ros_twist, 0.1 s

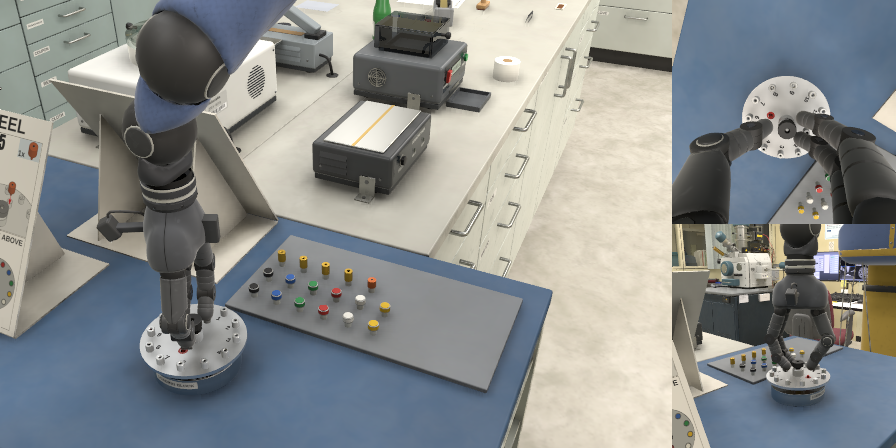R 878 94 81, 0 0 -100, 32 -95 0, 28, tips 0 -26 177, 15 25 178, -15 24 178. Base. Camera 490 667 659, 27 -79 -55, -95 -32 0

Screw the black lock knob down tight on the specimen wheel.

twist: {linear: {x: -0.005, y: 0.003, z: 0.002}, angular: {x: 0.04, y: 0.01, z: 1.35}}
gripper: {position: 0.029}
thumb: {thumb_x: 0.000, thumb_y: 0.000, thumb_z: 0.000}
index: {index_x: 0.000, index_y: 0.000, index_z: 0.000}
middle: {middle_x: 0.000, middle_y: 0.000, middle_z: 0.000}
cmd_vel: {linear: {x: 0.000, y: 0.000}, angular: {z: 0.00}}
